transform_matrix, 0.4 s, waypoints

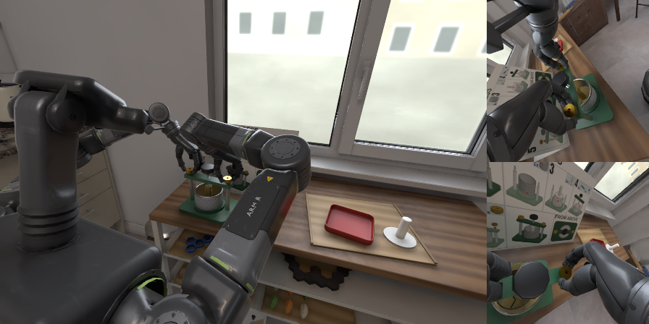R 584 -45 157, 0 0 -100, 78 -63 0, 26, tips 15 27 125, 24 67 126, 7 68 125, -10 40 66, -21 39 60. L 586 110 156, 0 0 -100, -16 99 0, 27, tips 15 -25 124, 24 -67 126, 6 -67 125, -10 -40 66, -21 -39 60. Base. Camera -25 -341 539, 84 33 -43, 38 -93 3
right matrix: 0.631 0.776 0.003 0.584 0.776 -0.631 -0.003 -0.045 0.000 0.004 -1.000 0.157; gripper: 0.026; thumb: 0.015 0.027 0.125; index: 0.024 0.067 0.126; middle: 0.007 0.068 0.125; ring: -0.010 0.040 0.066; little: -0.021 0.039 0.060
left matrix: -0.988 -0.155 0.001 0.586 -0.155 0.988 -0.001 0.110 -0.001 -0.001 -1.000 0.156; gripper: 0.027; thumb: 0.015 -0.025 0.124; index: 0.024 -0.067 0.126; middle: 0.006 -0.067 0.125; ring: -0.010 -0.040 0.066; little: -0.021 -0.039 0.060
base: 0.000 0.000 0.000

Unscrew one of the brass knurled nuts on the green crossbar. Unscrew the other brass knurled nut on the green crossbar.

right matrix: 0.189 0.982 -0.007 0.584 0.982 -0.189 -0.003 -0.046 -0.005 -0.006 -1.000 0.156; gripper: 0.006; thumb: 0.019 0.063 0.109; index: 0.021 0.048 0.119; middle: 0.005 0.052 0.118; ring: -0.010 0.040 0.063; little: -0.020 0.039 0.056
left matrix: -0.797 -0.604 -0.002 0.586 -0.604 0.797 -0.001 0.111 0.002 0.001 -1.000 0.156; gripper: 0.007; thumb: 0.017 -0.042 0.119; index: 0.022 -0.056 0.123; middle: 0.006 -0.058 0.122; ring: -0.010 -0.040 0.065; little: -0.021 -0.039 0.059
